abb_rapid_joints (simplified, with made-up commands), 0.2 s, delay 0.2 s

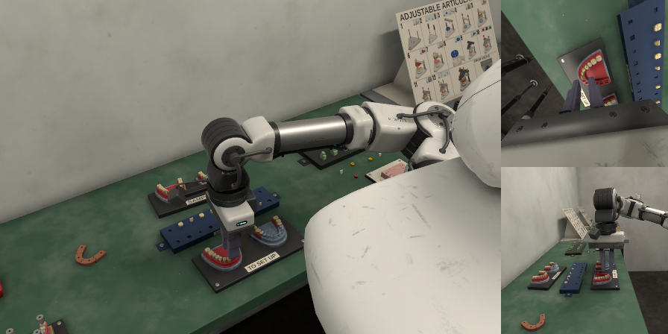R joints 40 102 -74 127 -71 95 -3, 568 160 56, 0 0 -100, 100 4 0, 16. Torso joints 459. Base. Camera -19 338 689, 75 -28 -60, -36 -93 -1
MoveAbsJ [39.8,101.9,-74.0,126.7,-71.0,95.1,-2.9], v10, fine, tool0;
g_MoveTo 15.5;
Set_torso [459.1];
Set_base [0.0,0.0,0.0];

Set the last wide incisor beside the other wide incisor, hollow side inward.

MoveAbsJ [36.3,101.7,-75.7,117.7,-72.8,96.6,-12.0], v200, fine, tool0;
